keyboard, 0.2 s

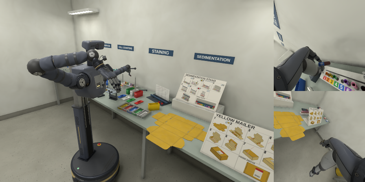R -154 325 882, 0 100 0, 94 0 -34, 96, tips 15 -12 123, 21 106 124, 4 106 125, -13 107 122, -28 104 102. L -100 574 2199, -3 92 40, -3 39 -92, 4, tips 17 -33 124, 15 -60 126, 7 -44 67, -10 -42 59, -21 -41 53. Base. Camera 777, 1 36 93, 100 -2 0

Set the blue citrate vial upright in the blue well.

L> d3 f11 w5 k1 e6 j5 x4 thumb -1 0 1 index 0 -1 0
